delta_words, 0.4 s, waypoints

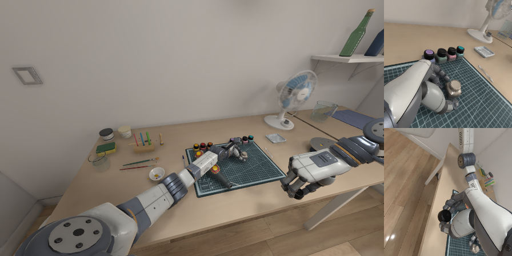R 305 357 205, 0 100 2, -100 0 0, 25, tips 16 28 124, 24 68 125, 6 66 125, -10 43 56, -22 42 51. L 278 523 507, 78 62 -5, -6 -1 -100, 31, tips 15 -15 124, 15 -78 126, 6 -44 74, -10 -40 66, -21 -39 60. Camera 543, 0 56 83, 100 0 0

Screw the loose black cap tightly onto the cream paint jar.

R right 0 close 15t501514496i499493498m500492497r500500500l501500500 L down 1 tipaway 0 close 8t500495500i500506500m500500500r499500500l500500500
